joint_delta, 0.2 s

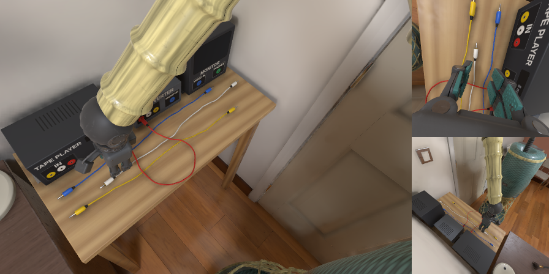R joints 138 -3 35 113 -61 -29 -3, 661 80 88, 24 2 -97, 97 -12 23, 44. Torso joints 575. Camera 326 152 679, 34 -42 -84, -68 -73 9

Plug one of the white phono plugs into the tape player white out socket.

R468535522496493489424500
